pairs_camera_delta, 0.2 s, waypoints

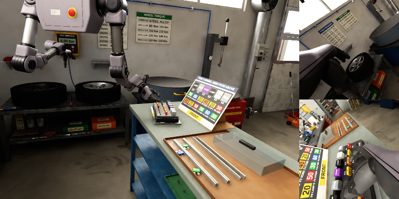R 73 -5 1372, 87 43 23, -7 58 -81, 30, tips 15 18 109, 24 82 111, 5 44 75, -11 40 66, -27 38 59. L -636 -298 1519, -5 70 72, -27 68 -68, 96, tips 15 12 123, 26 -105 124, 5 -106 125, -16 -106 122, -40 -102 103. Base. Camera 508, 5 -95 -29

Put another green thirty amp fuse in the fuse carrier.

R: position x=+3 y=-2 z=-24 rotation rx=+5.8 ry=+9.0 rz=-2.6 grip=-3 thumb thumb_x=+0 thumb_y=+0 thumb_z=+0 index index_x=-1 index_y=-6 index_z=-1 middle middle_x=+0 middle_y=+0 middle_z=+0 ring ring_x=+0 ring_y=+0 ring_z=+0 little little_x=+0 little_y=+1 little_z=+0 | L: position x=+0 y=+1 z=+0 | base forward=+0 left=+0 turn_left=+0.0
